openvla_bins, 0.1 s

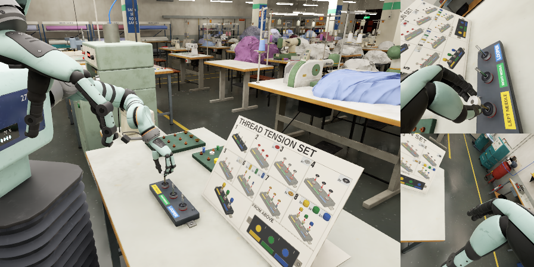R -153 -2 313, 1 93 37, 99 5 -14, 81, tips 13 -10 103, 18 89 104, 3 90 105. L -123 129 911, 2 94 34, -88 -14 45, 14, tips 13 -24 104, 20 -50 106, 5 -51 105. Base. Camera 1336, -1 -93 -37

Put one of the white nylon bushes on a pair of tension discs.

128 128 128 128 128 128 255 128 128 128 128 128 128 128 128 128 128 128 128 128 128 128 1 128 128 128 128 128 128 128 128 128 128 128 128
